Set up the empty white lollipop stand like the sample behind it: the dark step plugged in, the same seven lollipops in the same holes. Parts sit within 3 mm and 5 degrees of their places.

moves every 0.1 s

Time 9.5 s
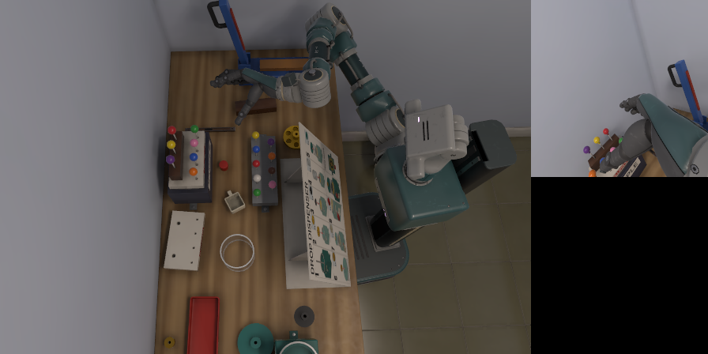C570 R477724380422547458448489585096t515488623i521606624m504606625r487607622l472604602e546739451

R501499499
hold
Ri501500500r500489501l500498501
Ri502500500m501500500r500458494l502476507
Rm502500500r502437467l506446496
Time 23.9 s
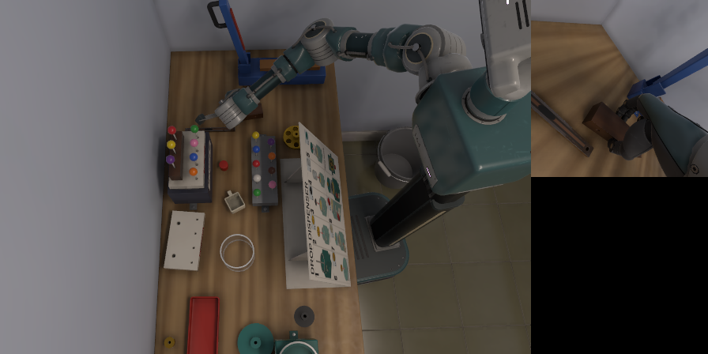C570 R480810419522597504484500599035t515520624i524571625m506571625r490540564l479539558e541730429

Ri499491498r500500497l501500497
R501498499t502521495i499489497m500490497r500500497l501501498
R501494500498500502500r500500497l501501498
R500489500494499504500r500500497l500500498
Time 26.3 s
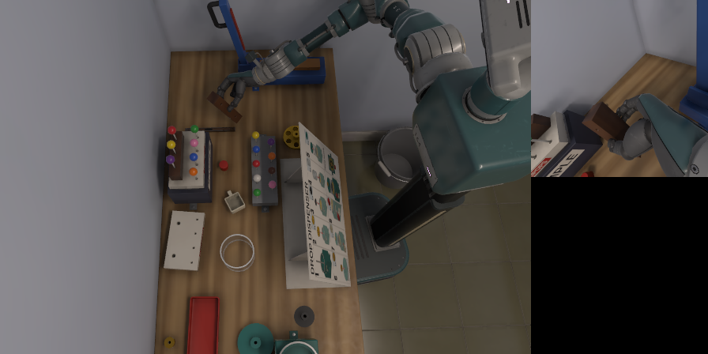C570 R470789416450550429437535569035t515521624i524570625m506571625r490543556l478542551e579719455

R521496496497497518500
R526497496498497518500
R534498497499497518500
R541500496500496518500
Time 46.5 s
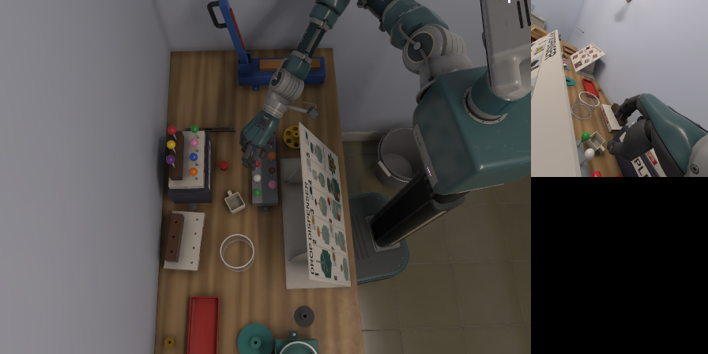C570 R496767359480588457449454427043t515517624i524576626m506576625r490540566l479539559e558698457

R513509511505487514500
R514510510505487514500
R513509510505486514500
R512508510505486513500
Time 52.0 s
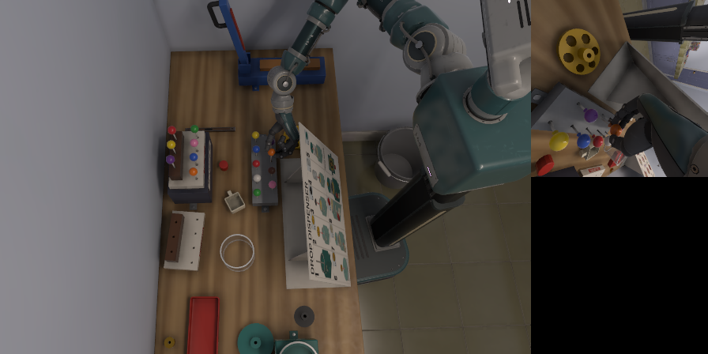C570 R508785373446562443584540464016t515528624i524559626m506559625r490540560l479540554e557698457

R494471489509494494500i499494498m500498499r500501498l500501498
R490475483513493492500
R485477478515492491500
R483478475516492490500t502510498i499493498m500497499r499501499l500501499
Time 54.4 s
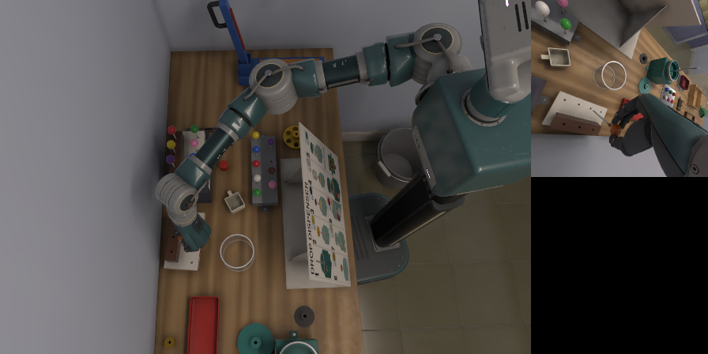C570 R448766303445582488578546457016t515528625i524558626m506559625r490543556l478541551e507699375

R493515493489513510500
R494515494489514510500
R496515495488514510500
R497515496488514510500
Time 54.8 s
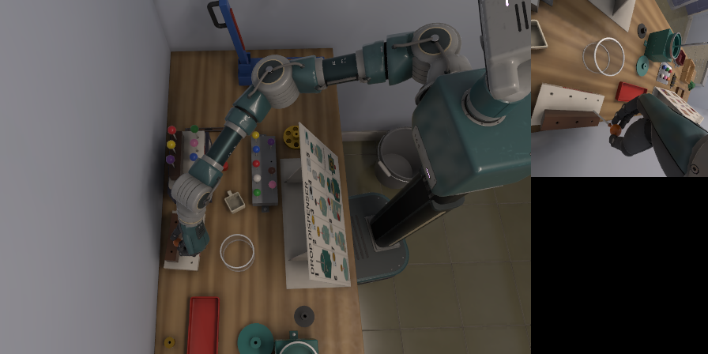C570 R445772300431572488561547436016t515528625i524558626m506559625r490543556l478541551e509705382

R498516498488514509500
R499517498488513509500t501509498i498493498
R501515498490511508500t502510498
R501512498492508506500t501507498i499494498m500499499
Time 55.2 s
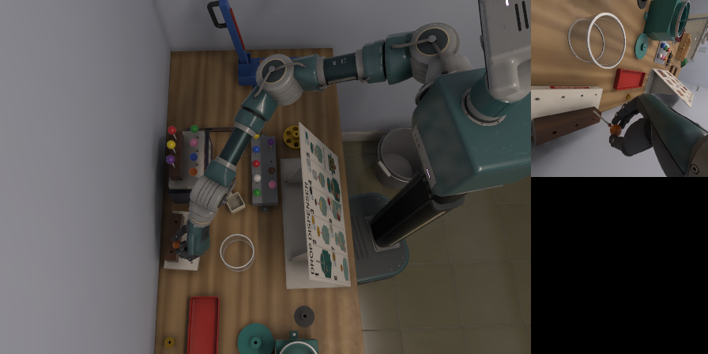C570 R443778300422562491542542420016t515528625i524559626m506559625r490543556l478541551e511711387

R502507499r500499501l501500501
R502503499498502501500i499494498
Rr500499501
hold
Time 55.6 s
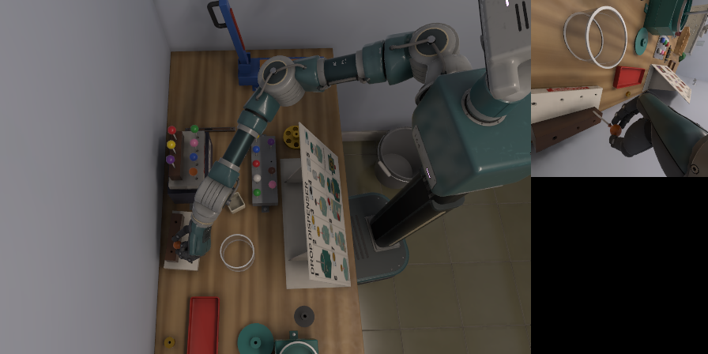C570 R443780300421560491539540417016t515527624i524558626m506559625r490542558l479541552e513714388

hold
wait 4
R505502496
R508506492
R514511486
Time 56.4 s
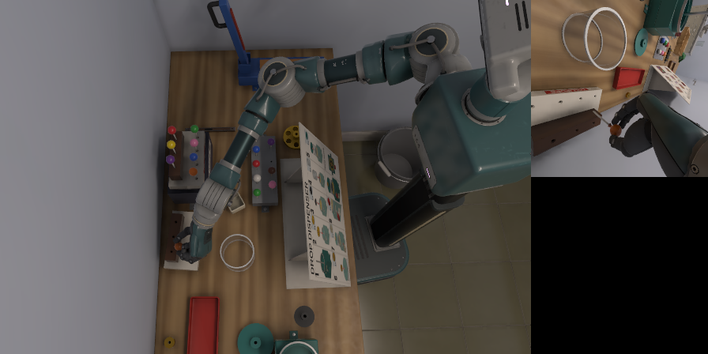C570 R445781299421560491540540417016t515527624i524558626m506559625r490542558l479541552e513715387

R517515483
R515515485
R509511490
R503508496
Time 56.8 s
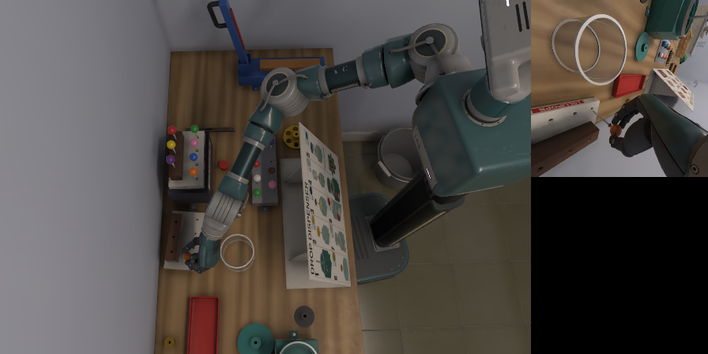C570 R449786293421560491539540417016t515527624i524558626m506559625r490542558l479541552e515719383

R500507497
R498506497
R498507496e499498490
Re499498493
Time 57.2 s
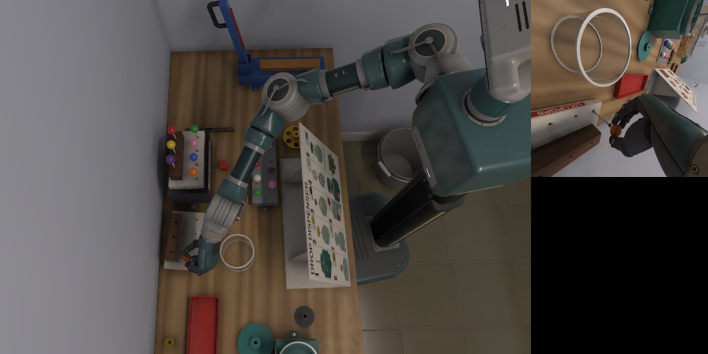C570 R448790292421560491539540417016t515527624i524558626m506559625r490542558l479541552e515719380

hold
R501499500
hold
hold
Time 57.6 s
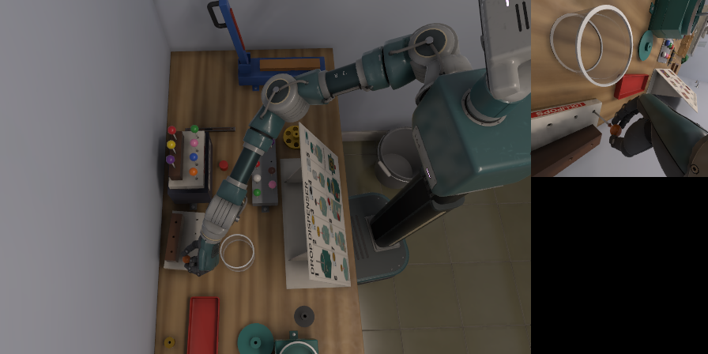C570 R448790292421560491539540417016t515527624i524558626m506559625r490542558l479541552e515719380

hold
R503504500
R503508500
R503510501
R502507500
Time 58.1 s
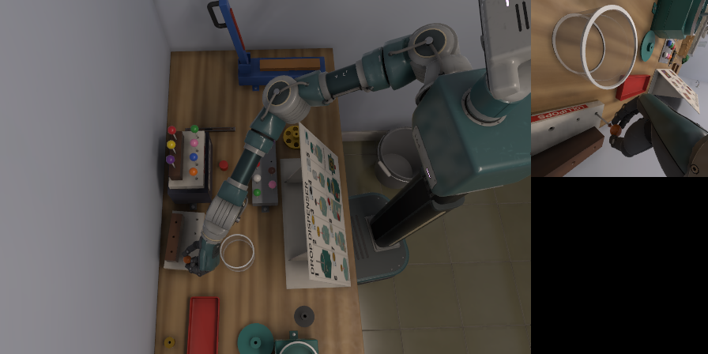C570 R448793292421560491539540417016t515527624i524558626m506559625r490542558l479541552e516720379

R503504500
hold
hold
hold
R501500499t501504499i499497499m500499500
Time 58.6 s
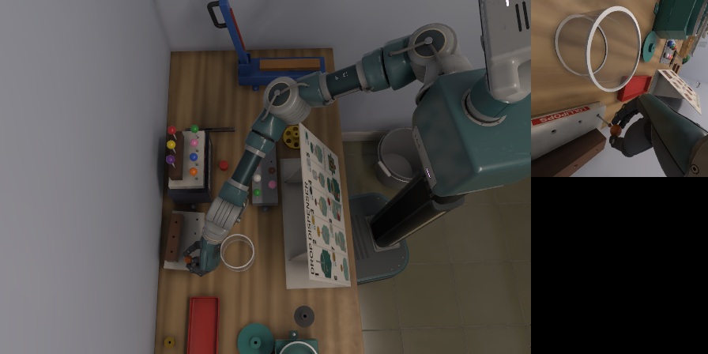C570 R449794292421560491539540417016t515527624i524558626m506559625r490542558l479541552e516721379

R501501499t499500500i500499500m500499500
Rt500499500i500501500m500501500
Rt500499500i500502500m500502500
Rt501498500i500503500m500503500
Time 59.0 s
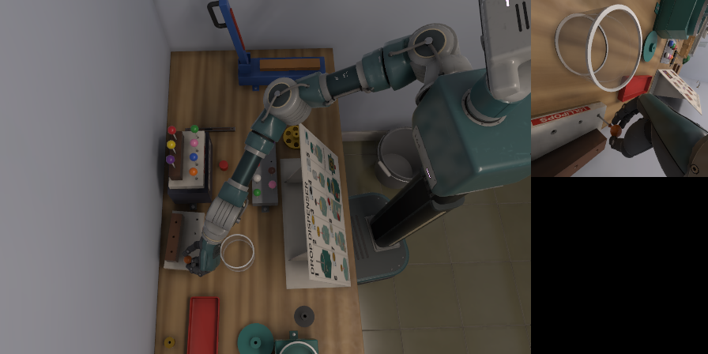C570 R449794292421560491539540417019t514525624i524560626m506560625r490542558l479541552e516721378

R503498499t501497500i500503500m500503500
R509492500t500493500i500512500m500510500r500500502l500499502
R515485502500498501500i500512500m500511500l500499504
R522478510501493500500t500497500r500497504l500499503
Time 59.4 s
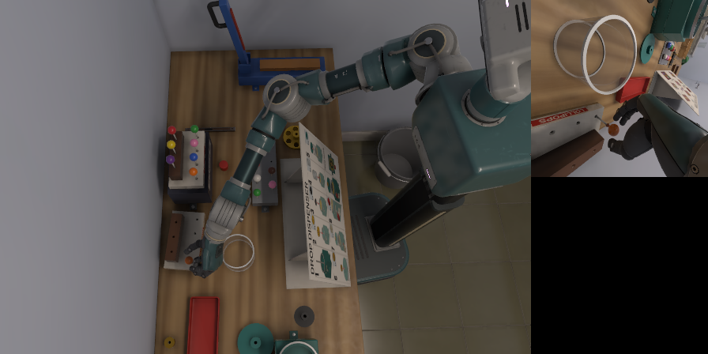C570 R451791292421560491540540418035t514520624i524570626m506570625r490542559l478540554e516721382

R526474518501487499500t501500500r500497504
R529474526501483499500l500500502e494476546
R530476532501481499500r500500502e497474548
R532480537501481499500r500500502l500500502e502476549
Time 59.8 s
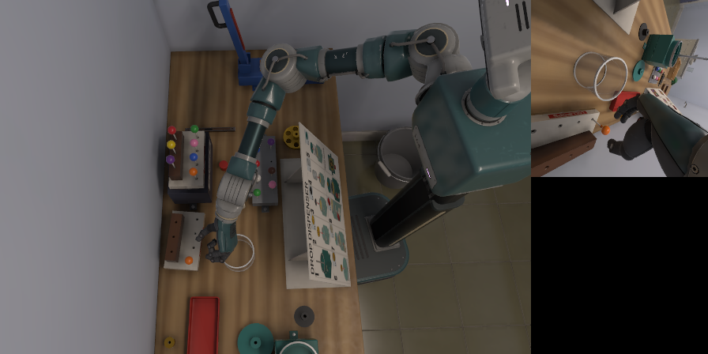C570 R462781302425561475557541429039t515519624i524574626m506573625r490539563l478540557e514713400

R533484539501481499500l500500502e507480547
R534489540500481499500r500501501
R534492541500481499500r500501501l501499502
R534495543501481499500r500501501l501499501
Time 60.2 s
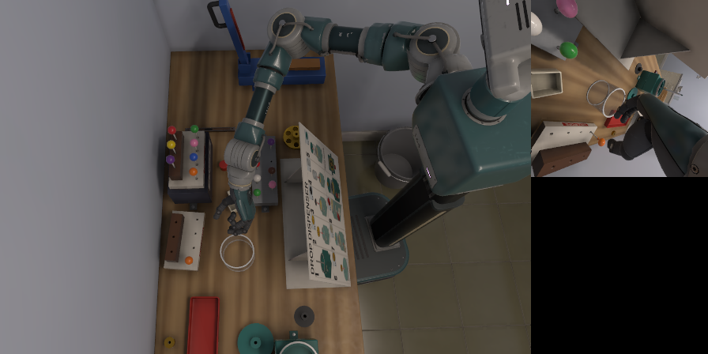C570 R476776318434561456574541446039t515520624i524574626m506573625r490540565l478540559e519706420

R535497543501481499500
R535502543501480499500
R535505543501480499500
R534508542501481499500
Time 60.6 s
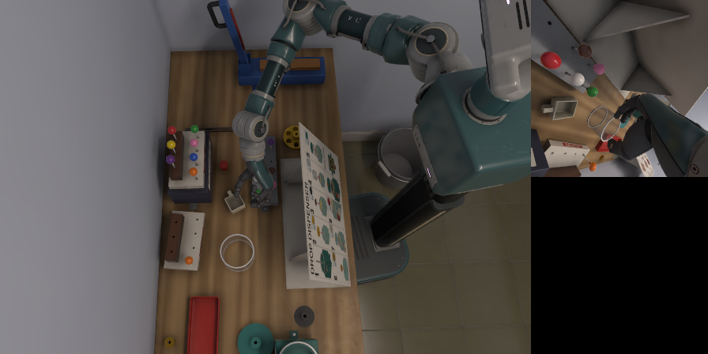C570 R488776333447562442585541466039t515520624i524574626m506573625r490540566l479539560e529704435

R534511541501481499500
R532515538500481499500
R530519535501481499500
R526523528501482499500
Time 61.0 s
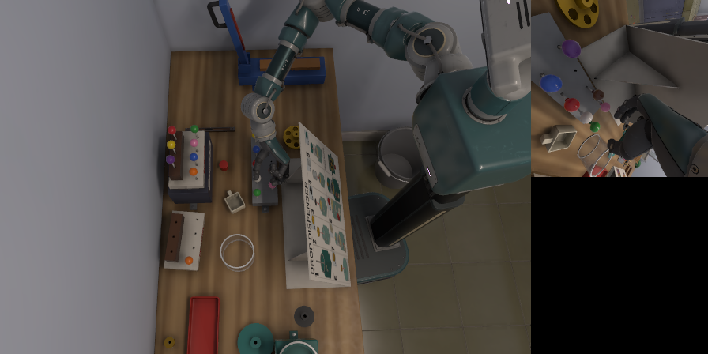C570 R504782351467563430591540493039t515520624i524574626m506573625r490540566l479539560e538704444

R520525519501483499500
R511523504501487499500
R503520491501492499500
R499516485
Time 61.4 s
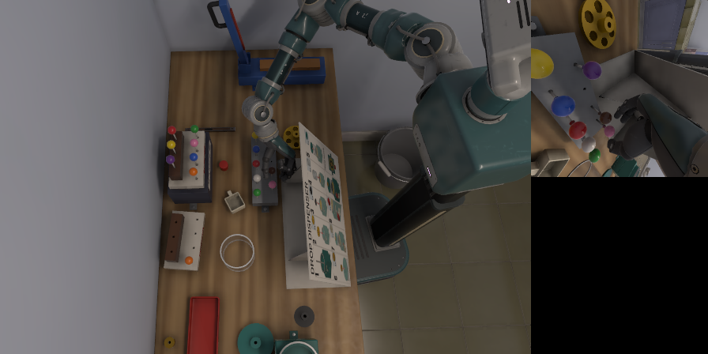C570 R509791354482564425592539510039t515520624i524574626m506573625r490540566l479539560e537708441

R498512486
R499507491500500501500
hold
hold
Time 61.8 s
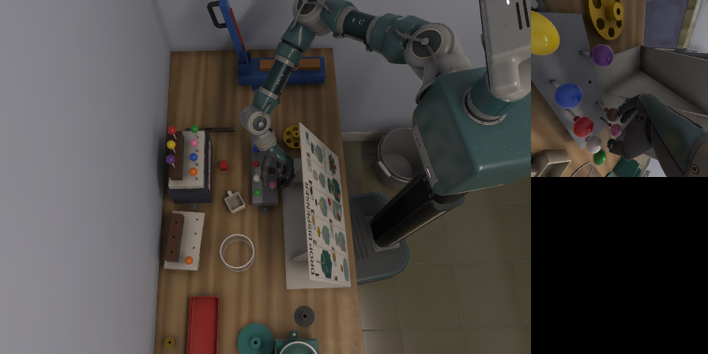C570 R508795350482564425592539511039t515520624i524574626m506573625r490540566l479539560e535711438

hold
hold
R500499499t500503500i500495499m500498500
R500498499501500500500t500505500i500493499m500495500
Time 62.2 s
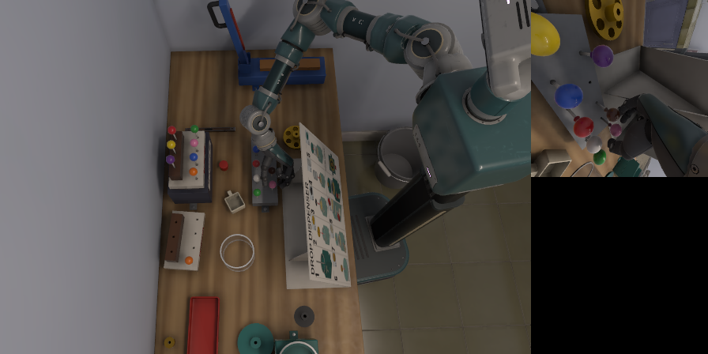C570 R508795350482564425592539511035t515521624i524571625m506572625r490540566l479539560e535711438

Rt500505500
R501499500t500505500i500496500m500495500
Rt500504500i500496500m500495500
Rt500504500i500496500m500495500
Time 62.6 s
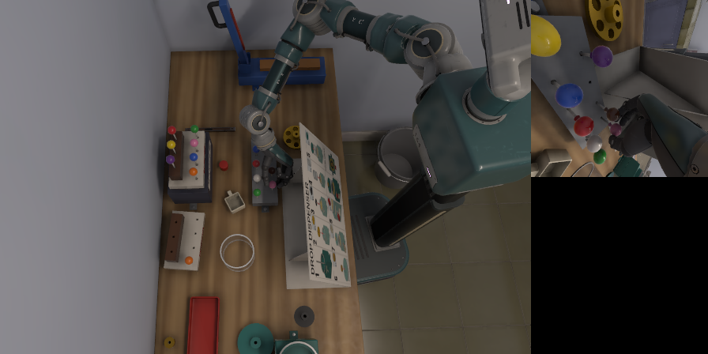C570 R508795351482564426592539511023t515527625i524564625m506565625r490540566l479539560e535710438

R501500499t500505500i500496500m500495500
Rt500505500i500496500m500495500
Rt499500500i500496500m500495500
Rt500502500i500499500m500499500
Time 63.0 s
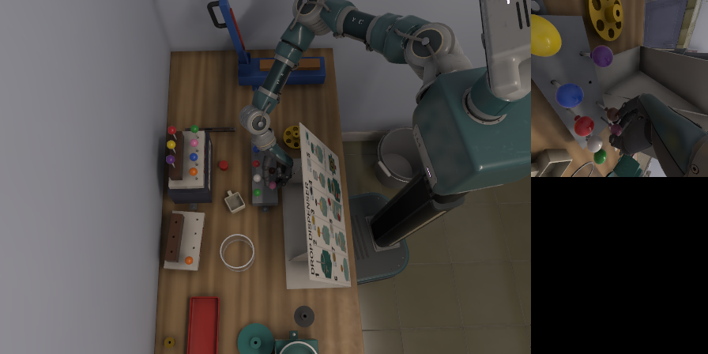C570 R508795351482564426592539511018t515528625i524561625m506561626r490540566l479539560e535710438

Rt500507498m500499499l500500499
R501499499t501513497i499498499m500497498r500500497l500500497
R501496499t501511497i499497499l501500497
R501493499i499495499m500494498r500500497
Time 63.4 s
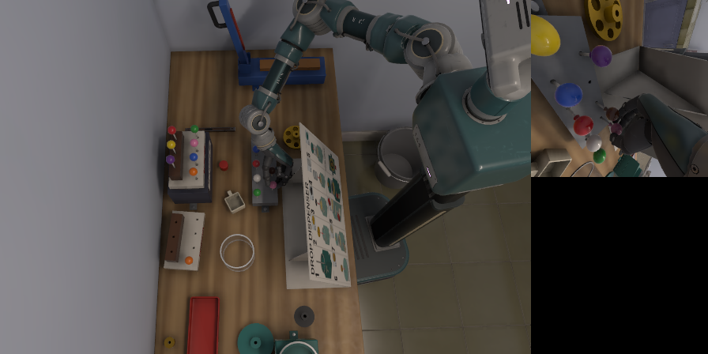C570 R508794351482564426592539511016t515531624i524562625m506562626r490540563l479539557e535710438

R501486499r500500497l501501498
R501480499500501499500l500500498
R501471498502502498500r500500497l500500498e499484507
R499466497504504497500r500500497l500500498e496480506
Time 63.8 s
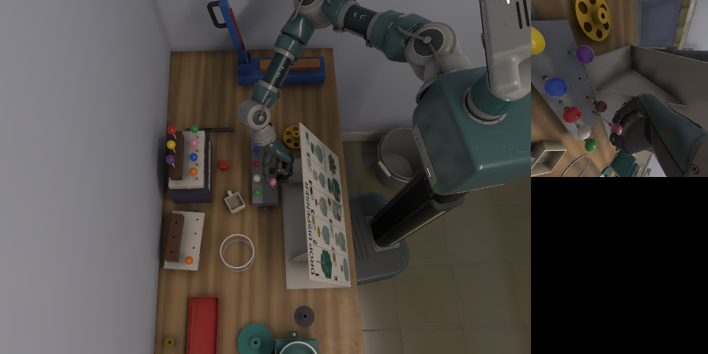C570 R508787350482565427592537510016t515530624i524561626m506562626r491540560l479539555e535706440

R494464494508508496500e493481502
R490467490510513495500r499501498l500501498
R485469486510515496500
R482472485510516498500
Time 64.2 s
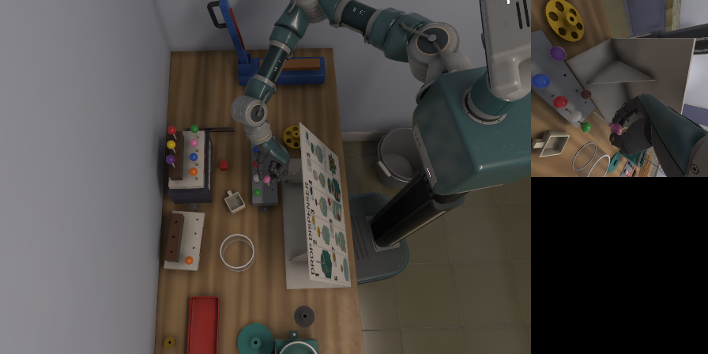C570 R502772347474576441595531498016t515530624i524561626m506562626r490541558l479541552e531700439

R480474485508518500500r500501499l500501499
R479477484507519501500
R478481484505519502500
R477483483504519503500r500501499
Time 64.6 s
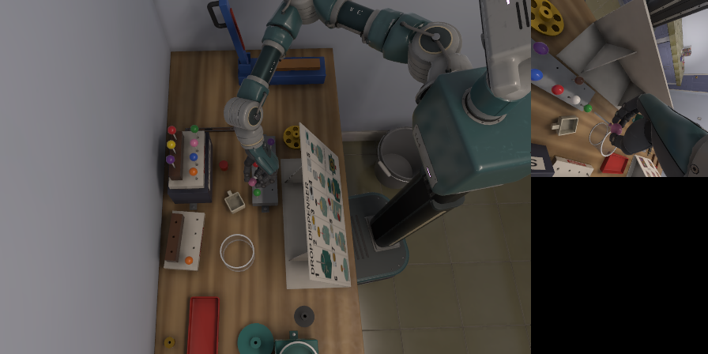C570 R492763341459581457591533476016t515530624i524561626m506562626r490541557l478541551e526695435

R476486483502519504500
R476488482501519505500
R475491483500519505500
R475493482499519505500
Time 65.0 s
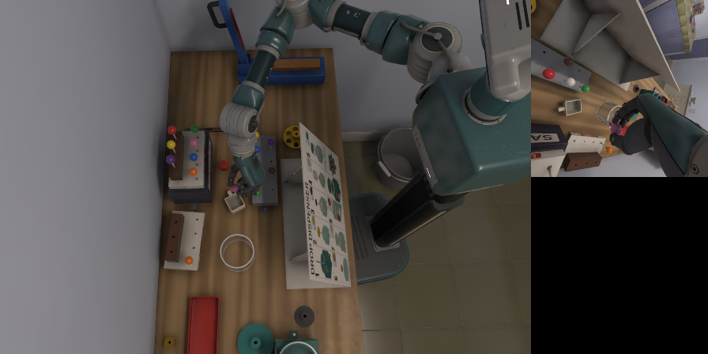C570 R481759335445578471579539453016t515530624i524561626m506562626r490542556l478541551e521693430

R475496482498519506500e490497486
R474498482498519506500
R474501481497518506500
R473504481496518506500
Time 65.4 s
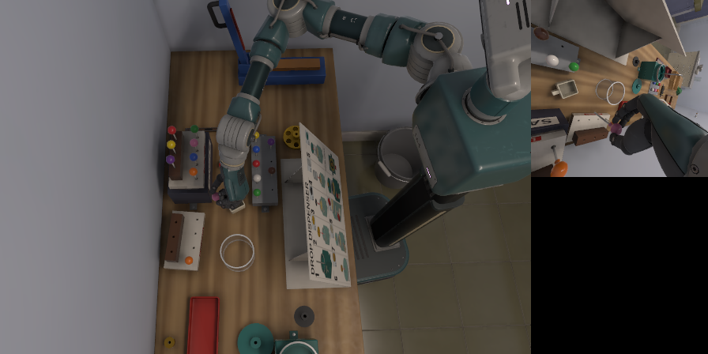C570 R469759328433573485561542433016t516530624i524561626m506562626r490542556l478541551e517693423

R471508480496518506500
R469511480495518505500
R468517479495517505500
R466523478495516505500e493520469
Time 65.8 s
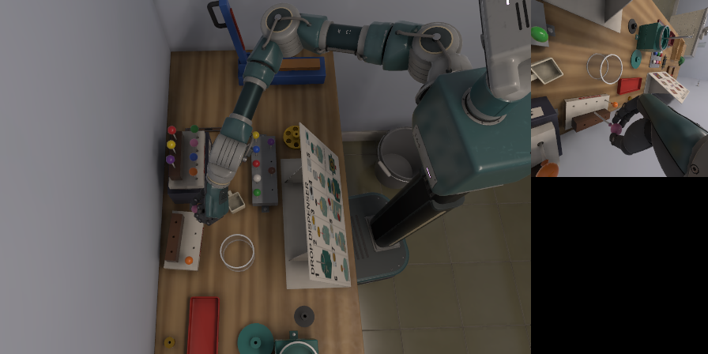C570 R457763322427568496542541419016t516530624i524561626m506562626r490542556l478541551e513699413

R469531479495514505500e495523467
R473536483496510504500
R484533490498506502500
R492524495
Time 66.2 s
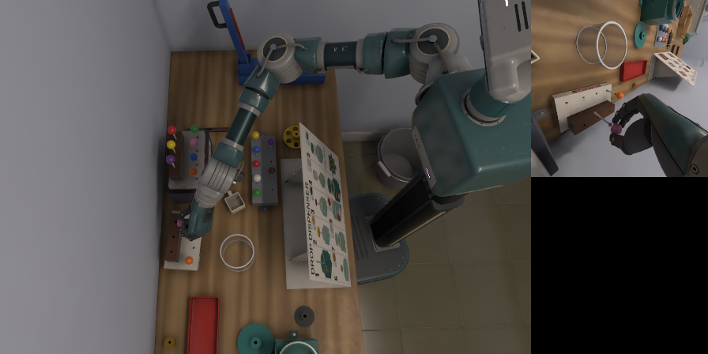C570 R445777315424565505527538412016t516530624i524561626m506562626r490542556l478541551e512708401

R499513498
hold
hold
hold
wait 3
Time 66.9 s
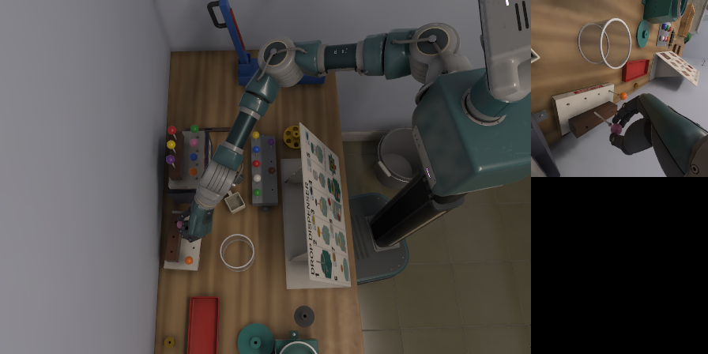C570 R445779315424565505527538412016t516530624i524561626m506562626r490542556l478541551e512710399

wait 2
R505502500
R509506500501500499500
R514511500501500498500
R517514499502500498500t500509498r500501499
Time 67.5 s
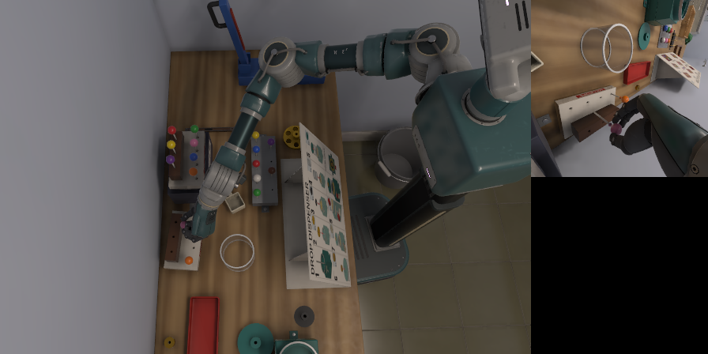C570 R447781315425565505527539412016t516530624i524561626m506562626r490542556l478541551e513711399

R514515500
R507512499501500499500e500503496
R501508498
R499506497
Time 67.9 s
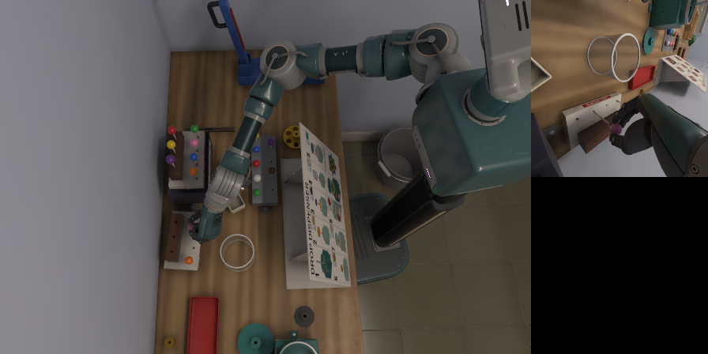C570 R451787315426567506528539413016t515530625i524561626m506561626r490543556l478541551e514713399

R498506497
R498507497
R499505498
hold
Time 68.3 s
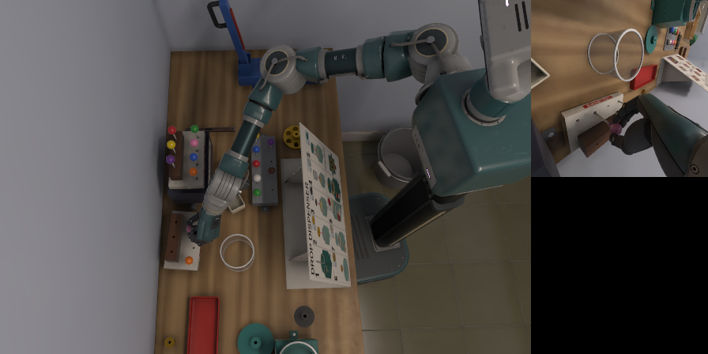C570 R449790314426567506528539413016t515530625i524561626m506561626r490543556l478541551e514714396

R501499499
hold
hold
R502504500
R503508500
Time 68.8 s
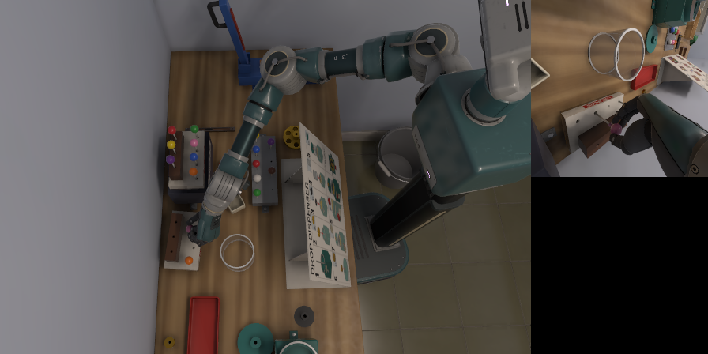C570 R449791314426567506528539412016t515530625i524561626m506561626r490543556l478541551e514715396

R504509500
R503506500
R502503500
hold
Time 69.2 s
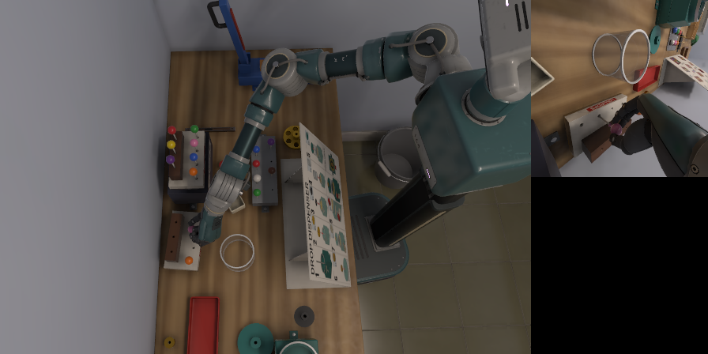C570 R450794314426567506528539412016t515530625i524561626m506561626r490543556l478541551e515716396

R501500499
hold
Rt500507498i499497498m500496498
Rt500502500i500499500m500499500
